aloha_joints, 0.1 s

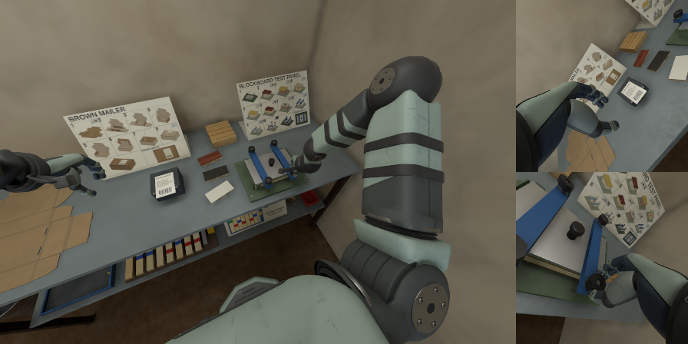R joints 132 28 1 118 21 28 2, 477 -348 103, 0 0 -100, 90 -44 0, 24, tips 12 21 104, 20 59 106, 4 58 105, -9 35 49. L joints 161 47 36 118 50 -10 -34, 484 242 349, 1 0 -100, -99 17 -1, 36, tips 12 -15 104, 20 -63 105, 6 -63 105, -8 -34 55. Torso joints 819. Base. Head -23 53. Camera 123 -30 694, 56 -23 -80, -39 -92 0
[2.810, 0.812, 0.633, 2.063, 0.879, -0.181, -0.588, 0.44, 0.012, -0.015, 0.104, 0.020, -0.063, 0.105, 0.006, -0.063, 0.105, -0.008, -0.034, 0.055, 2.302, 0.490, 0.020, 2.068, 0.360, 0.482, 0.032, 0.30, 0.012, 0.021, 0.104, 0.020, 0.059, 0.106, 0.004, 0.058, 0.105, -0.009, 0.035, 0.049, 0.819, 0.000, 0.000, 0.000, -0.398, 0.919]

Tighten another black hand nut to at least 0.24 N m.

[2.812, 0.813, 0.633, 2.065, 0.880, -0.181, -0.588, 0.44, 0.012, -0.015, 0.104, 0.020, -0.063, 0.105, 0.006, -0.064, 0.105, -0.008, -0.034, 0.055, 2.272, 0.431, 0.075, 2.060, 0.508, 0.455, 0.282, 0.12, 0.016, 0.050, 0.093, 0.018, 0.041, 0.100, 0.004, 0.044, 0.099, -0.009, 0.035, 0.048, 0.819, 0.000, 0.000, 0.000, -0.398, 0.919]
